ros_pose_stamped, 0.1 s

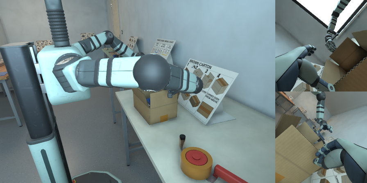R 509 -152 961, 9 52 -85, 15 83 53, 5, tips 12 30 105, 18 48 105, 3 48 105, -10 49 102. L 532 89 998, 3 -65 -76, -5 76 -65, 81, tips 13 31 89, 18 -110 90, 3 -110 91, -11 -111 88. Base. Camera 73 -790 1282, 34 86 -38, 92 -39 -5
right_pose: {position: {x: 0.5086, y: -0.1522, z: 0.9607}, orientation: {x: 0.086, y: 0.957, z: 0.275, w: 0.024}}
right_gripper: {position: 0.0053}
right_thumb: {thumb_x: 0.0123, thumb_y: 0.0303, thumb_z: 0.1048}
right_index: {index_x: 0.0176, index_y: 0.0483, index_z: 0.1051}
right_middle: {middle_x: 0.0034, middle_y: 0.0481, middle_z: 0.1051}
right_ring: {ring_x: -0.0103, ring_y: 0.0486, ring_z: 0.1021}
left_pose: {position: {x: 0.5321, y: 0.0890, z: 0.9985}, orientation: {x: -0.030, y: 0.938, z: -0.345, w: 0.006}}
left_gripper: {position: 0.0806}
left_thumb: {thumb_x: 0.0125, thumb_y: 0.0309, thumb_z: 0.0887}
left_index: {index_x: 0.0179, index_y: -0.1100, index_z: 0.0899}
left_middle: {middle_x: 0.0032, middle_y: -0.1103, middle_z: 0.0908}
left_ring: {ring_x: -0.0106, ring_y: -0.1110, ring_z: 0.0878}
base: {forward: 0.0000, left: 0.0000, turn_left: 0.000}

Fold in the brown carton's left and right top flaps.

right_pose: {position: {x: 0.5087, y: -0.1519, z: 0.9462}, orientation: {x: 0.086, y: 0.957, z: 0.275, w: 0.025}}
right_gripper: {position: 0.0054}
right_index: {index_x: 0.0176, index_y: 0.0485, index_z: 0.1052}
right_middle: {middle_x: 0.0035, middle_y: 0.0482, middle_z: 0.1056}
right_ring: {ring_x: -0.0104, ring_y: 0.0491, ring_z: 0.1022}
left_pose: {position: {x: 0.5329, y: 0.0883, z: 0.9837}, orientation: {x: -0.029, y: 0.938, z: -0.345, w: 0.007}}
left_thumb: {thumb_x: 0.0125, thumb_y: 0.0312, thumb_z: 0.0889}
left_index: {index_x: 0.0178, index_y: -0.1101, index_z: 0.0898}
left_middle: {middle_x: 0.0033, middle_y: -0.1105, middle_z: 0.0907}
left_ring: {ring_x: -0.0105, ring_y: -0.1109, ring_z: 0.0877}
base: {forward: 0.0001, left: -0.0002, turn_left: 0.000}
